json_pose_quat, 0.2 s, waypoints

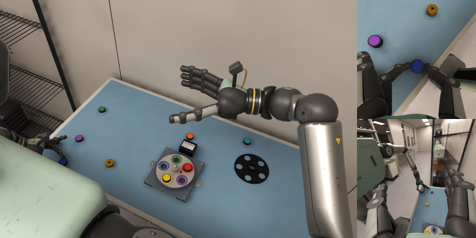R 447 -118 483, -26 96 -9, 96 26 -2, 126, tips 0 -75 145, 23 74 147, 0 74 147, -23 74 147. L 357 330 22, 39 -51 -76, -79 -61 0, 25, tips 0 24 144, 23 -97 134, 0 -19 146, -23 -98 133. Base. Camera 13 -297 929, 61 26 -75, 43 -90 4
{"right": {"position": [0.447, -0.118, 0.483], "rotation": [0.540, -0.452, -0.584, -0.404], "gripper": 0.126, "thumb": [0.000, -0.075, 0.145], "index": [0.023, 0.074, 0.147], "middle": [0.000, 0.074, 0.147], "ring": [-0.023, 0.074, 0.147]}, "left": {"position": [0.357, 0.330, 0.022], "rotation": [0.152, 0.842, -0.416, 0.309], "gripper": 0.025, "thumb": [0.000, 0.024, 0.144], "index": [0.023, -0.097, 0.134], "middle": [0.000, -0.019, 0.146], "ring": [-0.023, -0.098, 0.133]}, "base": [0.000, 0.000, 0.000]}

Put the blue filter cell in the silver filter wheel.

{"right": {"rotation": [0.539, -0.452, -0.584, -0.405]}, "left": {"position": [0.376, 0.288, 0.071], "rotation": [0.151, 0.843, -0.412, 0.311], "gripper": 0.010, "thumb": [0.000, 0.019, 0.143], "index": [0.023, -0.087, 0.141], "middle": [0.000, -0.011, 0.143], "ring": [-0.023, -0.088, 0.140]}}
